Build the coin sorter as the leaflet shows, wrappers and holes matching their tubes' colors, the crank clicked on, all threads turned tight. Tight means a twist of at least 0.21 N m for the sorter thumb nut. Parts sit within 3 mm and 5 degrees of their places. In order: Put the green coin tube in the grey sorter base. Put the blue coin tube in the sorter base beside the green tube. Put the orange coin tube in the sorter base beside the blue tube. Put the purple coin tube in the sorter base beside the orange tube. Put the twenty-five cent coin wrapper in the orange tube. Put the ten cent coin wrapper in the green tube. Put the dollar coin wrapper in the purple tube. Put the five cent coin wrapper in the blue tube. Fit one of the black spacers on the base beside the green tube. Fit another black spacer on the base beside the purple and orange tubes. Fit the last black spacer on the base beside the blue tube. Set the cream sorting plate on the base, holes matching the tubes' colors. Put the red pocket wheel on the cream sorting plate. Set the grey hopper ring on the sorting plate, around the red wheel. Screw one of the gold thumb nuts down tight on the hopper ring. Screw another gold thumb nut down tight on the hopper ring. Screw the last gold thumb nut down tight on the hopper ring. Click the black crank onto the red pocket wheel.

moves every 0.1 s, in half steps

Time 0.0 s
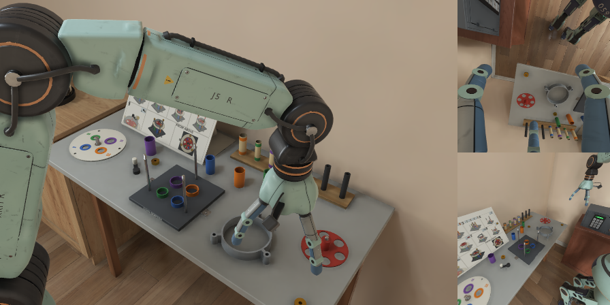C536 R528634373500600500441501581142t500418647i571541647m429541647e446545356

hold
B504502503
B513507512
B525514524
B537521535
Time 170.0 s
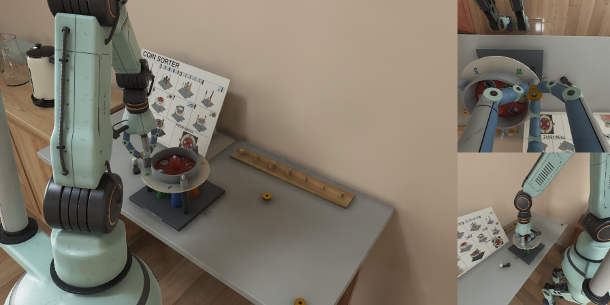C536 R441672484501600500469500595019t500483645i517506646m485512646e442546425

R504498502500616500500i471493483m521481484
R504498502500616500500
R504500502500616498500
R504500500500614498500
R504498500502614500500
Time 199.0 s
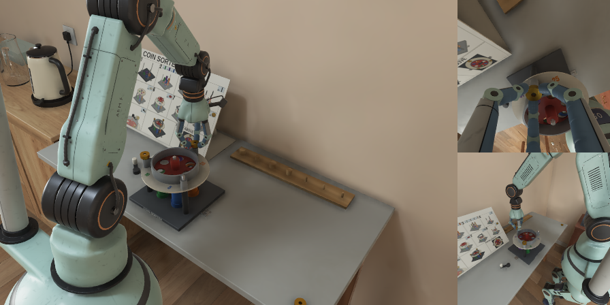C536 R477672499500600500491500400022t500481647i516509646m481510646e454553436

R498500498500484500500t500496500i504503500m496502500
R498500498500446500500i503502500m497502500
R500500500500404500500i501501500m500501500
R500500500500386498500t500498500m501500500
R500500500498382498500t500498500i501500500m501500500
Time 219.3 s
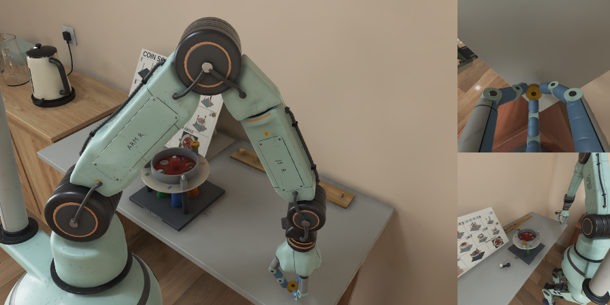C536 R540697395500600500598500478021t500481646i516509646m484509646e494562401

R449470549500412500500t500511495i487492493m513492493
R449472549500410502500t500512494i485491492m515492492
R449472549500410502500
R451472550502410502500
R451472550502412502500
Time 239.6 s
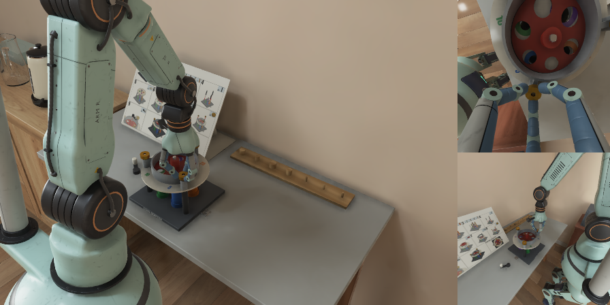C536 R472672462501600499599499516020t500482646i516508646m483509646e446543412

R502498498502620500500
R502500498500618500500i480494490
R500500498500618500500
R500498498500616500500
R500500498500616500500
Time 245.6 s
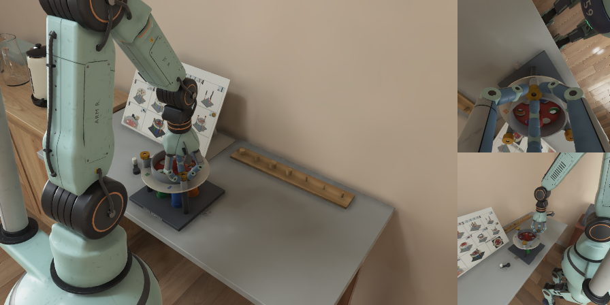C536 R472672461501600501405500532021t500482645i517508645m484511645e446542411

R502498502500620500500
R502500500500618500500m516488490
R502498500500618500500
R502498500500616498500
R502500500500618498500
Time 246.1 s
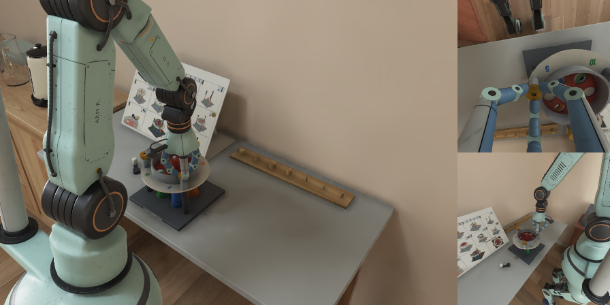C536 R472672461502600500486500599021t500482645i517508645m485511645e446543411

R502498500502620500500
R502498500502618500500
R502500500500616500500
R502498500500618500500
R502498500500618500500i480493490m515488491
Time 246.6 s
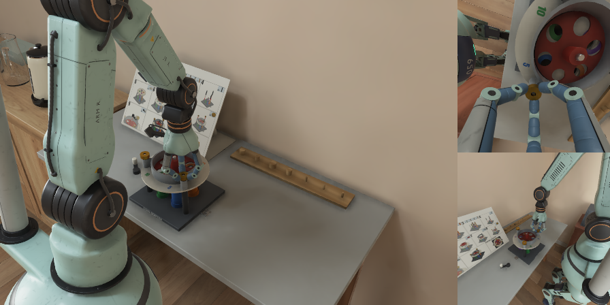C536 R472672461501600500582500557021t500481645i517508645m485510645e446543412

R500500500500616498500
R500500500500618498500
R500498498500620500500
R500498498500620500500i482492490m517490490
R500500500500618500500
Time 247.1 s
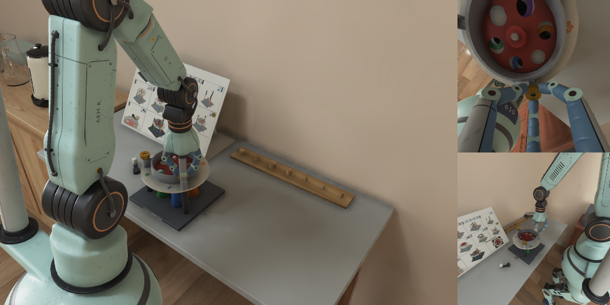C536 R472672461500600499588499452021t500481645i516509645m484509645e446543412

R500500500500620498500
R500498500500620498500
R500498500502618500500
R500500500502616500500
R500500500500610500500
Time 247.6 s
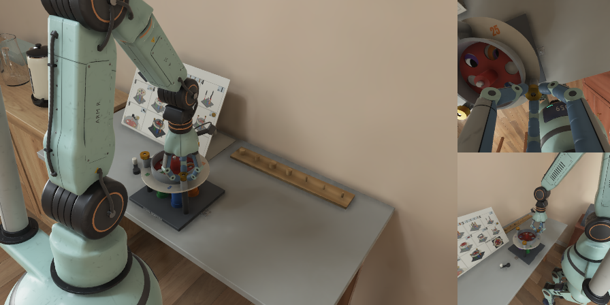C536 R472672461500600500497500400021t500481645i516509645m484510645e446543412

R500498502498570500500
Ri483491490m517489490
hold
R500500500500500498500
hold
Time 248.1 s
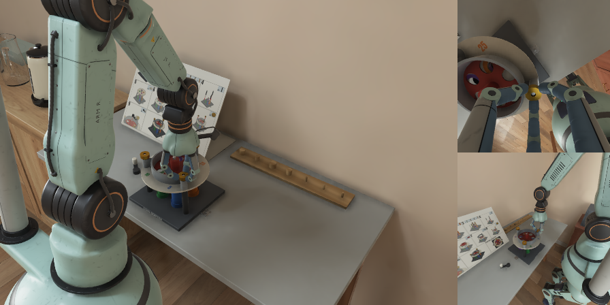C536 R472672461500600500477500403021t500481645i516508645m484510645e446543412

Rt500509496i485493492m514490492
Rt500505498i491496496m508494496
R500498502500496500500t500502499i497499499m503498499
R500498502500494500500t500499500i501500500m499501500
R502500500500494500500t500497500i502501500m498501500
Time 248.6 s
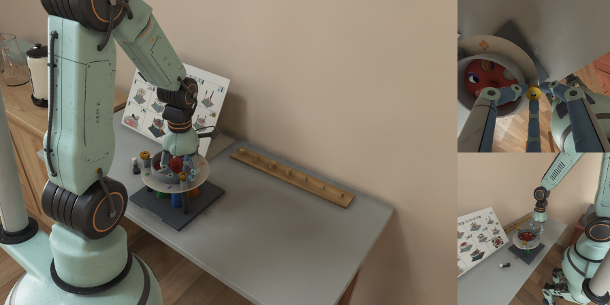C536 R472672461500600500480500402024t500480645i518509646m482511646e446543412

R500500500500486500500
R500500500500446502500
R500500500500404502500t500501500
R500500500500388500500t500500501i501501500m499501500
R500500500500384500500t500499500
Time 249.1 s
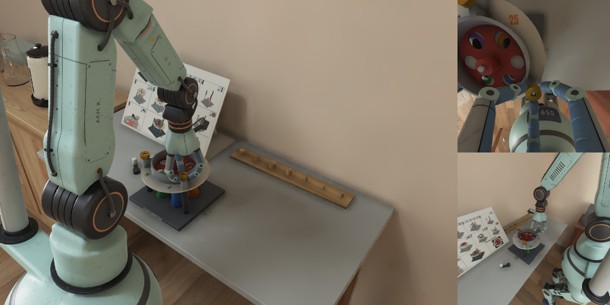C536 R472672461500600500548499412028t500479646i519510646m481511646e446543412

R500500500500382500500t500499500i501501500m499501500
R500500500500382500500t500498500i501501500
R500500500500382500500t500498501i501502501m499500501
R500500500500384500500m499500501
R500500500500384500500i501501501
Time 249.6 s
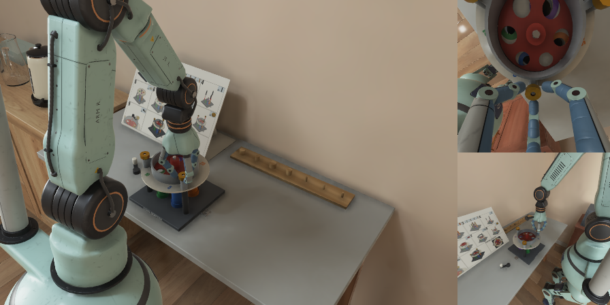C536 R472672461501600500600499504032t500476646i521512647m479512647e446543412

R500500500498380500500t500499500m499500500
R500500500498382500500i501500500
R500500500500382502500
R500500500500384502500
R500500500500384500500
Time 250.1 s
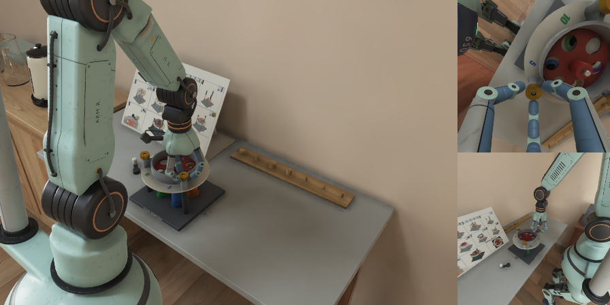C536 R472672461501600500541499591033t500475646i522512647m478512647e446543411

R500500500500382500500
R500500500500382500500
R500500500500384500500
R500500500500382500500
R500500500500384500500
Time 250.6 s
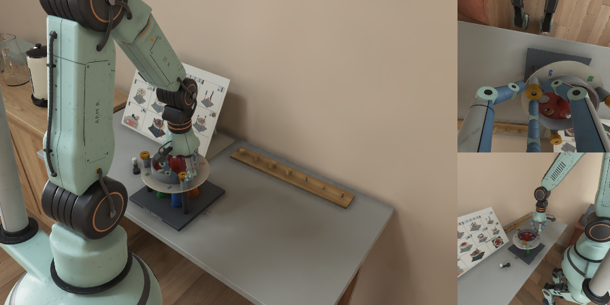C536 R472672461501600501437500578034t500475646i522512647m478512647e446542411

R500500500500380500500
R500500500500384498500
R500500500500382498500
R500500500498380500500
R500500500498382500500
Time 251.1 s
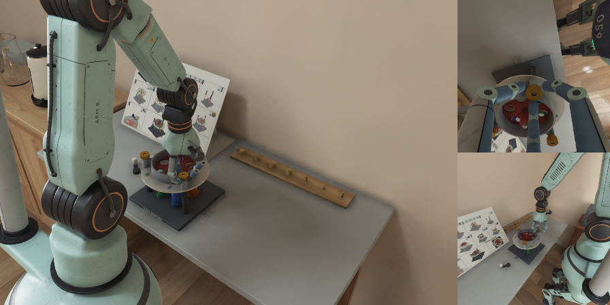C536 R472672461500600500402500479034t500475646i522512647m478512647e446543411

R500500500500382500500
R500500500500390500500
R500500500500430500500
R500500500500476500500
hold
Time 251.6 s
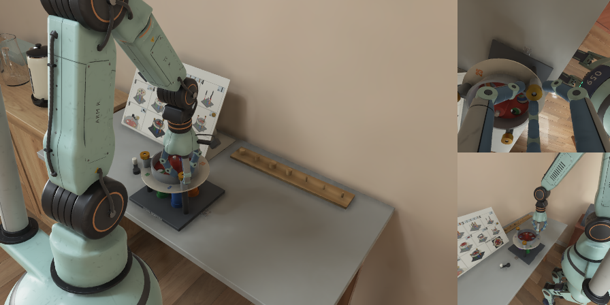C536 R472672461500600500434500425034t500475646i522512647m478512647e446543412

R500500500500500500500
hold
Rt500504501i495497500m505498500
R500500500500504500500
R500500500500506500500t500504500i495497500m505498500
R500500500500506500500t500506500i495497500m505497500
R500500500500508500500t500506500i499500500m501499500
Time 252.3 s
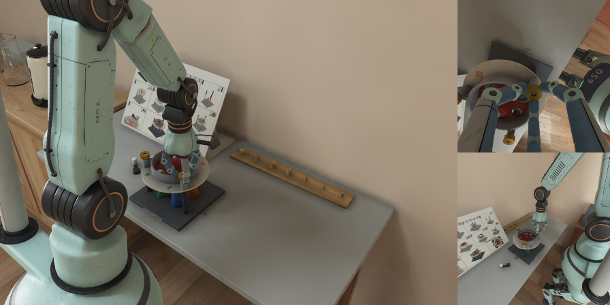C536 R472672461500600500431500427023t500480647i518510648m483510647e446543412

R500500500500508500500t500501500i497499499m502499499
R500502500500514500500t500508495i487493493m512493493
R500502500500552500500t500516491i477488486m522487487
R500500500500594500500t500521488i471485481m527483481
R500498500500612500500m526483482
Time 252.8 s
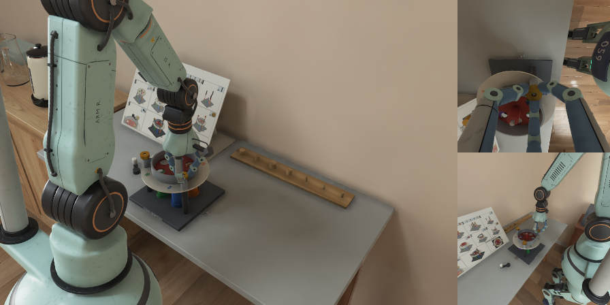C536 R472672461500600500409500459020t500482646i517507646m485510646e446543412

R500498500500616500500i472488482
R500498500500616500500
R500498502500618498500
R500498502500616498500
R502498502502616500500
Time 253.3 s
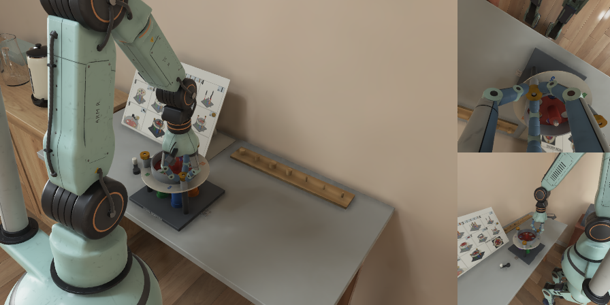C536 R472672461501600500429501570020t500483646i517507646m485510646e446543412

R502498502502616500500
R502498502500616500500i471490483
R502498502500618500500
R502498502500618498500
R502498502500618498500
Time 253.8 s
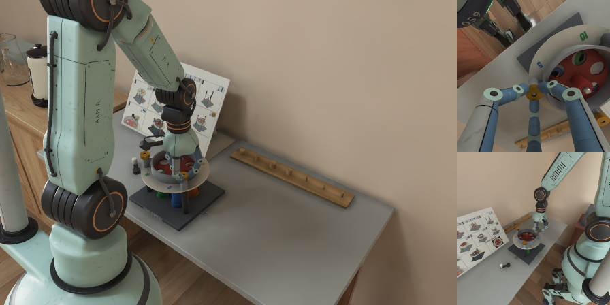C536 R472672461502600500530500595020t500483646i517507646m485510646e446543412

R502498502502616500500
R504498502502616500500
R504498500500618500500
R502498500500618500500i471491482m525483482
R502500500500618500500
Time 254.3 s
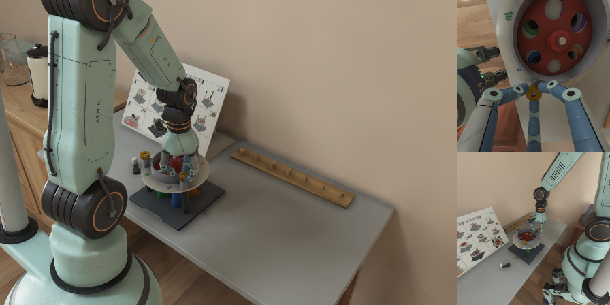C536 R472672461501600499598499518020t500482646i516507646m485510646e446543412

R502498500500618498500
R502498500500614498500
R502500500500596500500i470493482m524481482
R502498498500582500500t500519490i469495483m522478483
R502498498500574500500i468498483m521476482
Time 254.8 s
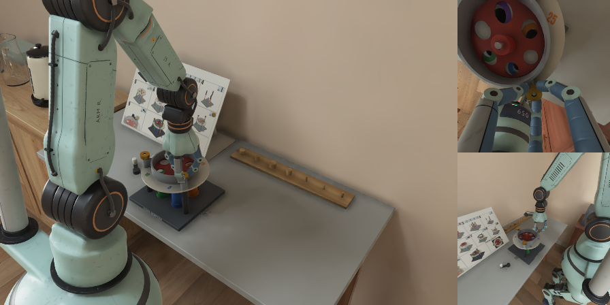C536 R472673461500600499574499433020t500483646i518503646m487514646e447543412

R502498498500566500500
R502498498500542500500i467500483m519474483
hold
Rt501519490i466502483m518471482
hold
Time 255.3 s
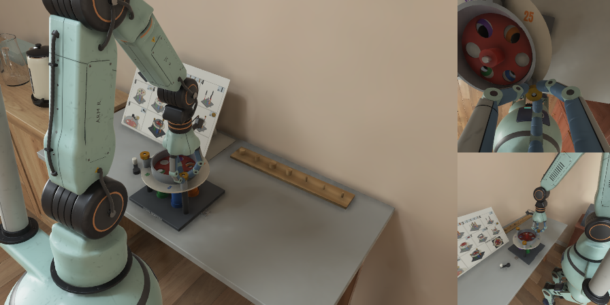C536 R472673462500600500556500417020t500482646i518504646m488515646e447543412

Rt501515492i473499487m516478486
Rt500505498i491499497m506493497
Rt500499500i504495500m499501500
Rt500498500i504498500m497502500
Rt500496499i505499499m495503500
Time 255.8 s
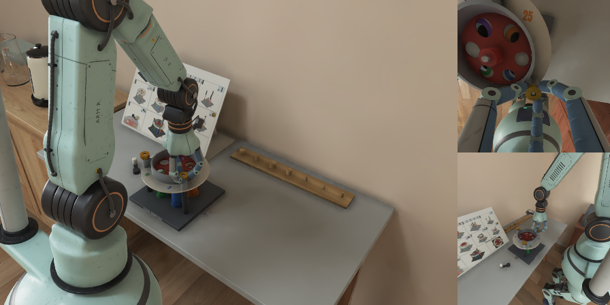C536 R472672461500600500556500417025t500478647i519506647m487516646e446543412

Rt500492499i508505499m489502500
R500500500t500493500i506507500m490499501
Rt500496501i503506501m493498501
Ri500504501
Rm499499500
R500498500m499499500
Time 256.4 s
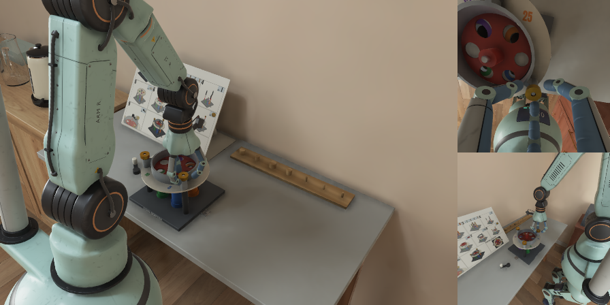C536 R472672461500600499556499417040t500472647i525513647m477515647e446543412

R500494500
R500486500
R500472500
R495460506
R476460524500492500500
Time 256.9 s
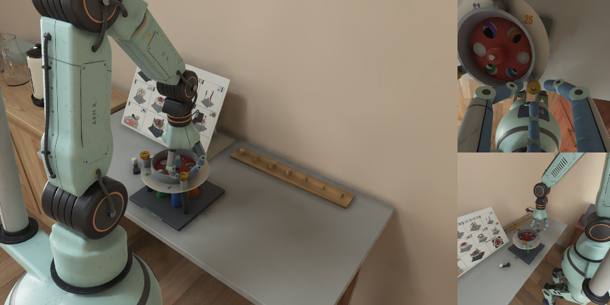C536 R472666462500600500556500417040t500472647i525514647m476514647e444542408

R453468548500482500500
R433484570500476500500
R422498583500472500500
R417504587500470502500
R415506586500468502500
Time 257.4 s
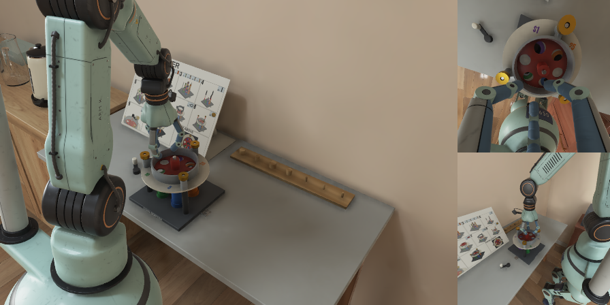C536 R454662480501600499572498431040t500472647i525514647m476514647e444543415

R416510584502470502500
R420514583502472502500
R427528575502474502500
R433542568502476502500
R444558557502480502500
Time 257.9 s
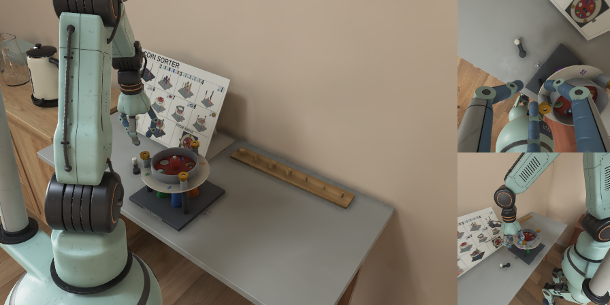C536 R433668501501600499588499452040t500472647i525514647m476514647e440550434

R458568544502484502500
R471574531502488502500
R480578520502492502500
R489578513
R495574506502498500500
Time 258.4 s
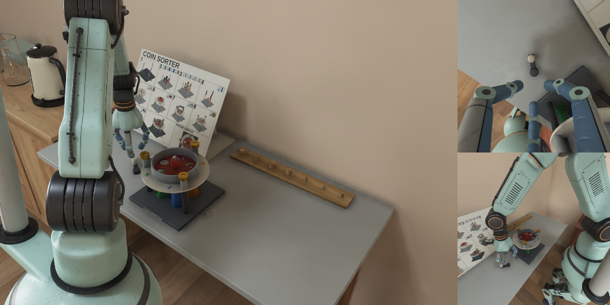C536 R425686508500600499592500461040t500472647i525514647m476514647e436560452

R498564502
R500550500
R500528500
hold
hold
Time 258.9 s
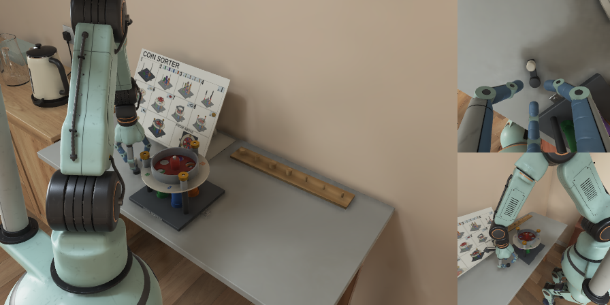C536 R425699509500600500592500461040t500472647i525514647m476514647e435566458

hold
R504516504t500505500i495498500m504497500
R505534507
R504542504t500505500i495497500m505497500
R502538502t500505500i495497500m505497500
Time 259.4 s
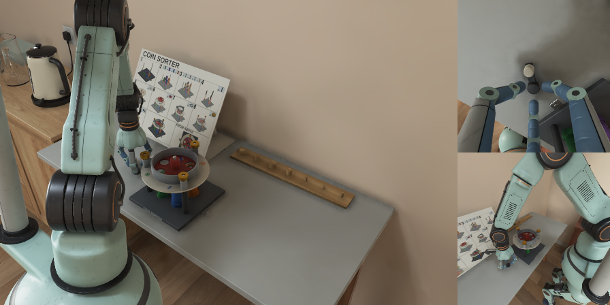C536 R425704510500600500592500461032t500476647i521512647m479512647e435570462

R502522500t500505500i495497500m505497500
Rt500505500i495497500m505497500
R500500500t500505500i495497500m505497500
Rt500500499i495497500m501500500
Rt500507497i492495496m509495496
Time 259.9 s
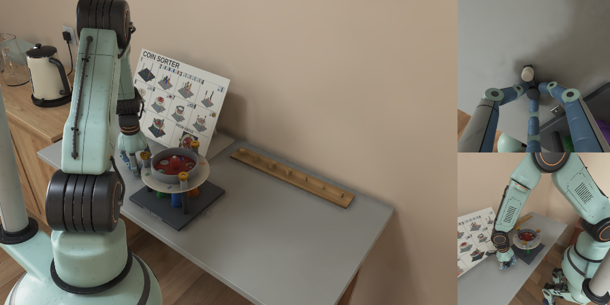C536 R426707510500600500592500461021t500481647i515509648m484510648e435572463

Rt500513494i484491490m517490490
R500496500t500514494
R500476500
R500450500
R500416500
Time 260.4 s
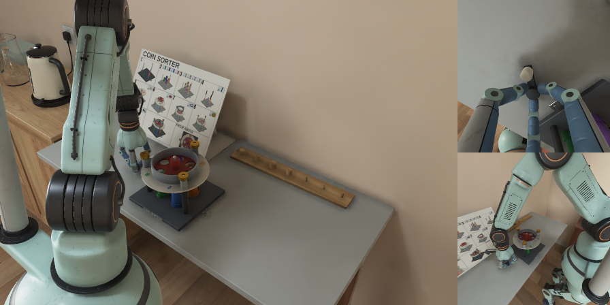C536 R426702510500600500592500461018t500482646i514508646m485509647e435568460

R500394498500496500500
R507388493498476500500t500514493i484491490m518489489
R515392487498452500500t500515492i482490488m520488487
R524418482500432502500t500517491i480489487m522487486
R528446479500420502500
